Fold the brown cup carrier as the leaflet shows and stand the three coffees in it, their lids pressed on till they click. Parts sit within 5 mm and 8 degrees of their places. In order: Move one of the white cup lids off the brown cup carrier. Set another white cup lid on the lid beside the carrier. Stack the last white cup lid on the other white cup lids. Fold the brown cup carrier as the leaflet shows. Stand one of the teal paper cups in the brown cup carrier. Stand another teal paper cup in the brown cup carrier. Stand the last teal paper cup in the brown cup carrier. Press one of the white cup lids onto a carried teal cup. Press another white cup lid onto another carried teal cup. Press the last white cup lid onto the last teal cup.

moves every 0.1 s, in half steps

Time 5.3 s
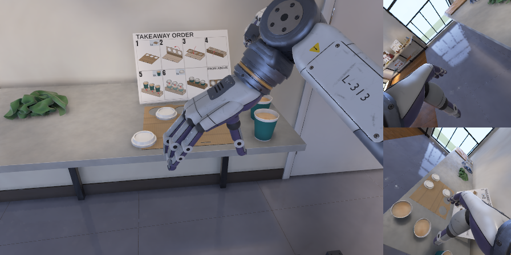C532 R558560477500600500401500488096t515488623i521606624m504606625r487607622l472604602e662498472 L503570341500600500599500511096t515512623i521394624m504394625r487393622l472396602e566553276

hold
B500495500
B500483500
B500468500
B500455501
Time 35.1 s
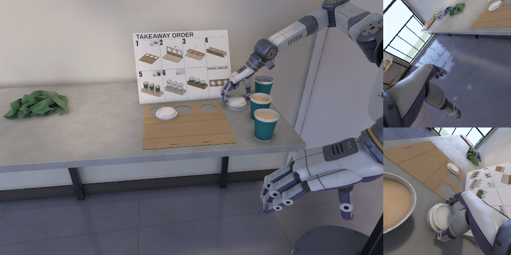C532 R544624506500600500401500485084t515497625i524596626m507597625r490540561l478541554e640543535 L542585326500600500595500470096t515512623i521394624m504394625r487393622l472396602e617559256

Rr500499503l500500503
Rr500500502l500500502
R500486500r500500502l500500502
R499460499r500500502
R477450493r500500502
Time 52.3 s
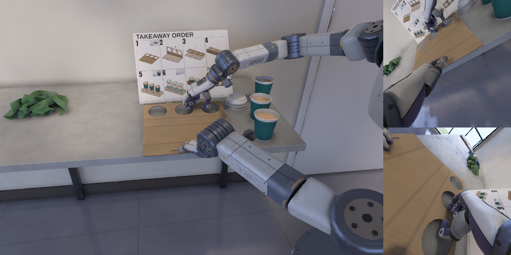C532 R502627489495599516401497487017t517524607i518567608m506544563r490541557l478541552e601575525 L506637409498600505529505405030t556396575i527356597m505347602r483355598l461380589e564592321

R499456489533502502500
R499450483534500504500e472490489
R500444479536500505500r499501499e465486485
R501440472534502504500e461490481
R502436467536502502500
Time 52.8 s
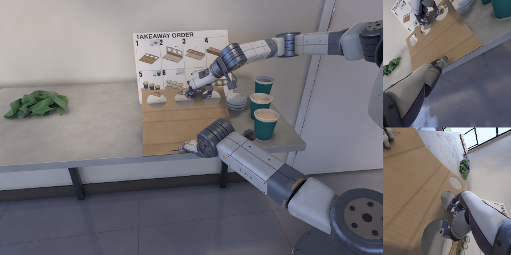C532 R502612485492588546401497488017t517524607i518567608m506545563r490543556l478542551e593573522 L506637409498600505529505405030t556396575i527356597m505347602r483355598l461380589e564592321

R502438462536500502500
R503442457533500502500 Lm500517515
R503444452521500503500
R504448450510500501500
R504454450
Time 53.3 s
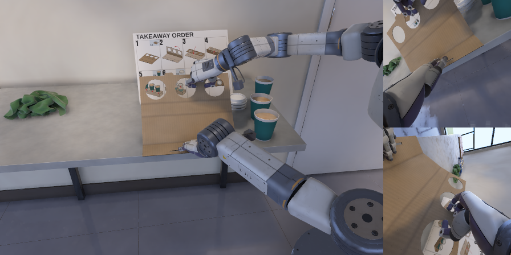C532 R504598475490577563401497487017t517524607i518567609m506545563r490543556l478542551e582571514 L506637409498600505529505405030t556396575i527356597m505347602r483355598l461380589e564592321

R503466457
R500482476501502499500
hold
hold
R499502501 Lm499517515
hold
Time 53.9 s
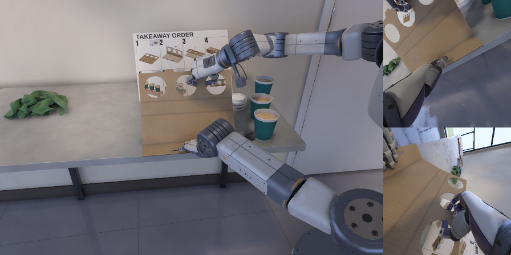C532 R504593469490577564401498488017t517524607i518567608m506545563r490543556l478542551e577570510 L506637409498600505529505405030t556396575i527356597m505347602r483355598l461380589e564592321

hold
R495514517
R493530534 Lm500516515
R493542547494500500500
R493550550490500499500
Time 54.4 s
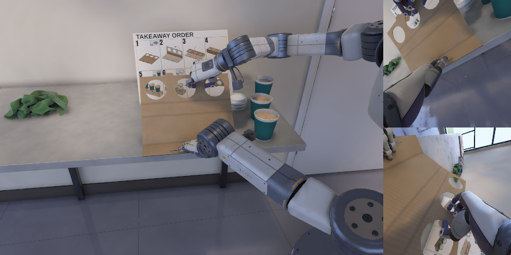C532 R504598475491577562401498488017t517524607i518567608m506545563r490543556l478542551e581572514 L506637409498600504529505405030t556396575i527356597m504346602r483355598l461380589e564592321

R493552547480498498500
R492548539471498496500
R493548534469500496500e543496530 L503518494
R495548530467500498500
R496550529466500496500
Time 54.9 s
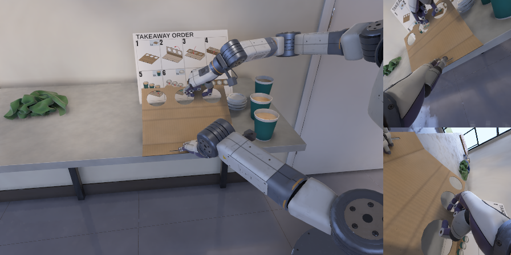C532 R502613485493592539401498488017t517524607i518567608m506545563r490543556l478542551e593572522 L506637408498600504529505405030t556396575i527356597m504346602r483355598l461380589e564592321

R496552526469500496500
R495548520473500497500
R497538516477498498500 Lm500517516
R498522509
hold
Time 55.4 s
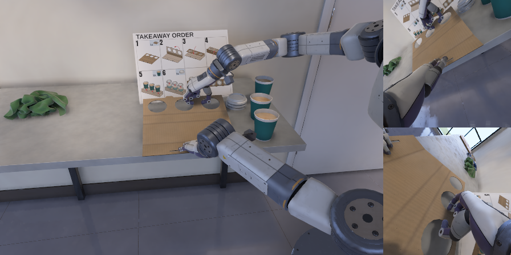C532 R502622488495598521401498487017t517524607i518567608m506545563r490543556l478542551e599573525 L506637408498600504529505405030t556396575i527356597m504346602r483355598l461380588e564592321

Lm500517515
hold
Rt499502499i501494497
Rt500501500i500498499 Lm500517515
Rt500499500i500501500
Rt500496500i500503500
Rt499494501i500506500 Lm500517516
R497502500t499495500i499509499m500499505r500500503l501498502
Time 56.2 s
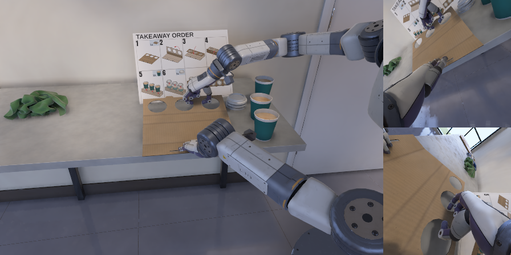C532 R502622488495598521401497487022t517520607i518570609m506545563r490543556l478542551e599573525 L506637409498600504529505405030t556396575i527356597m504347602r483355598l461380588e564592321

Rm500498507r500499503l500499503
Rm500498507r500498507l501498506
Ri499501500m500500506r500499503l500500504
Rm500501504r500500502l500500502 Lm500518516
R497504500m500501503r500500502l500500502
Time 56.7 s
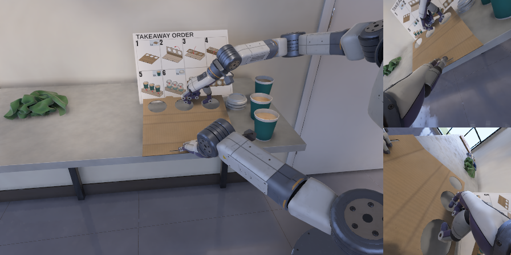C532 R502622488495598521401497487027t517518607i516577608m506543573r490541562l478540557e599573525 L506637408498600504529505405030t556396575i527356597m504346602r483355598l461380588e564592321

R499510501507500501500
R499518504516500501500r500500502
R499522504520502502500r500500502l501500501
R496520504520502502500
R496514502 Lm500517515
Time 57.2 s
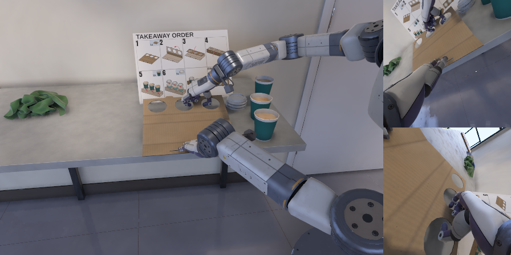C532 R502625490494595532401498488028t517518607i516577608m506543574r490541565l478540559e597575523 L506637409498600504529505405030t556396575i527356597m504347602r483355598l461380588e564592321

R499506501r500499501l500499501
hold
hold
R497500497500498500500t500505500i501494500
R497498495t501512500i502488500
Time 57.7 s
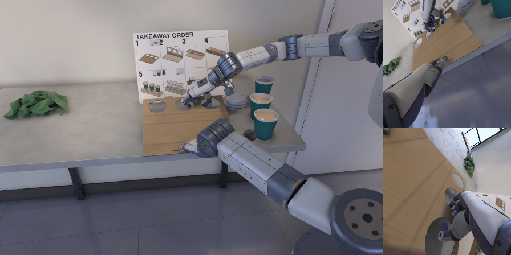C532 R502626490493593535401498487026t517519607i516575608m506543574r490540566l478539560e597576523 L506637409498600504529505405030t556396575i527356597m504347602r483355598l460380588e564592321

Ri502488500
Ri501495500
Rt500503500i500495500
Rt500503500i500499500
Rt500499498i501493497m500500499r500500499l501501499
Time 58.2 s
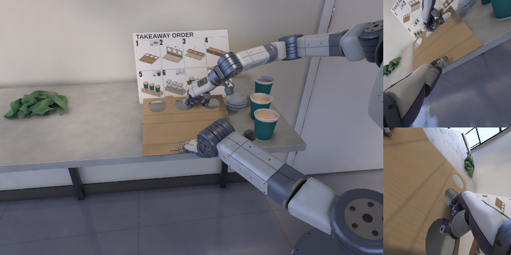C532 R502626489493593535401497487008t517531607i518563608m506543574r490540566l478539560e597576523 L506637409498600504529505405030t556396575i527356597m504347602r483355598l460380588e564592321

Rt500499500i500498500m500500501r500501500l501500500
Rt500502499i500496499m500500499l500500499
Rt501512495i501491496m500500497r500501498l500500498
Rt502518491i503485491r500500497l501500497
Rt500499501i499504502m500500502r500499501l500500501
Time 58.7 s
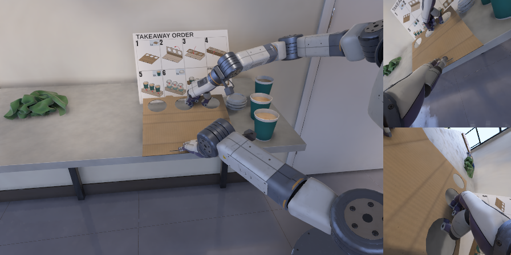C532 R502626489493593535401497487000t518536604i519554604m506544572r490541564l478539558e597576523 L506637409498600504529505405030t556396575i527356597m504347602r483355598l460380588e564592321

Rt499492503i498513505m500500503r500500502l500500502
Rt499490504i498512505m500500504r500500502 L499504501
Rt499493502i499505501 L496488510
Rt500498501 L495468517
Rt500501500i500499500m500500499 L494454522m500513510
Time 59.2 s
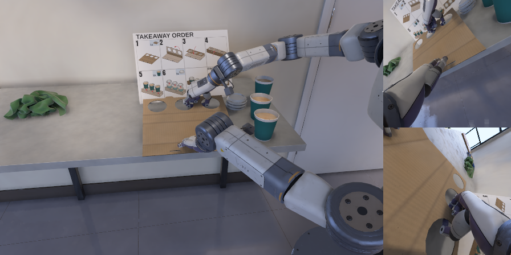C532 R501626489493593535401498487010t517529607i518564608m506544575r490540566l478539559e597576523 L505633411499600502529502404025t556396575i527356597m504357612r483355598l460380588e562590323

R500508500503500500500t500502499m500500499 L498464547500500500500m500505504
R500516500506500500500 L501484576507500501500m500490492
R500522503507500501500 L505506593511500502500m500485487e495502563
R500522503509500502500 L504512598513498504500m500488489
R500522500509500502500 L505514596514498505500m500494493
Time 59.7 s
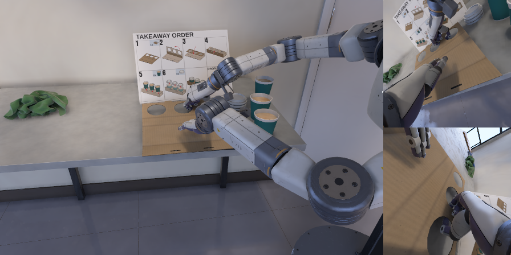C532 R501630490493592540401498487008t518530606i518563608m506544574r490540566l478539559e597577522 L505630430498600508530509405029t556396575i527356597m504349605r483355598l460379588e560588337

R500520500507500501500 L508514593514500505500m500497497e502498564
R499514501506500500500 L507522573510500504500e498488547
L502532545507500504500e499490528
L501540520e501498514
L500540503e502498504
